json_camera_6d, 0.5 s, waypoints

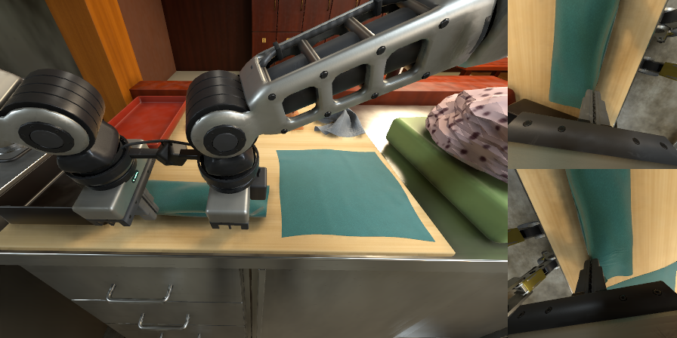R -27 75 363, 1 59 80, 3 -80 59, 2. L -179 72 366, 1 59 81, -3 80 -59, 2. Base. Head 0 40. Camera 315, 0 -77 -64
{"right": {"position": [-0.027, 0.075, 0.363], "rotation": [-0.999, -0.019, 0.028, 0.032, -0.804, 0.593], "gripper": 0.002}, "left": {"position": [-0.179, 0.072, 0.366], "rotation": [1.000, 0.019, -0.020, -0.027, 0.805, -0.593], "gripper": 0.002}, "base": [0.000, 0.000, 0.000], "head": [-0.001, 0.697]}

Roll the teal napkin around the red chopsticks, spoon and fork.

{"right": {"position": [-0.027, 0.075, 0.363], "rotation": [-0.999, -0.019, 0.028, 0.032, -0.805, 0.593], "gripper": 0.014}, "left": {"position": [-0.179, 0.072, 0.366], "rotation": [1.000, 0.019, -0.020, -0.027, 0.805, -0.593], "gripper": 0.014}, "base": [-0.001, 0.000, 0.000], "head": [0.007, 0.706]}
